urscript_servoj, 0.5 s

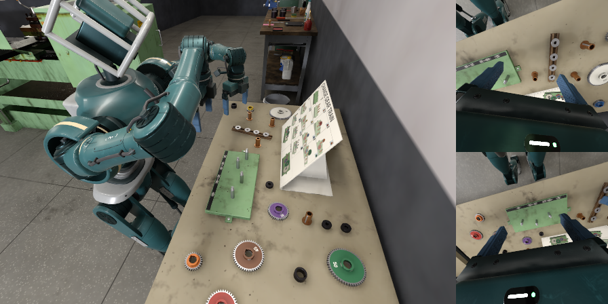R joints 116 11 -78 107 -60 98 -79, 287 26 298, 0 0 -100, 0 100 0, 110. L joints 101 73 -84 127 -77 102 26, 339 291 193, -1 1 -100, 49 87 0, 110. Torso joints 392. Base. Camera 508 -554 687, -18 73 -66, 98 22 -3
servoj([2.0227, 0.1898, -1.3578, 1.8645, -1.0553, 1.7061, -1.3826]) # right
rq_move(0) # right
servoj([1.7562, 1.2705, -1.4653, 2.2129, -1.3511, 1.7764, 0.4520]) # left
rq_move(0) # left
set_torso([0.392])
set_base([0.000, 0.000, 0.0000])

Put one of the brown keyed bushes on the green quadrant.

servoj([2.0230, 0.1912, -1.3570, 1.8667, -1.0551, 1.7056, -1.3817]) # right
servoj([1.7569, 1.2699, -1.4649, 2.2144, -1.3506, 1.7770, 0.4540]) # left
set_base([0.029, 0.052, 0.0118])
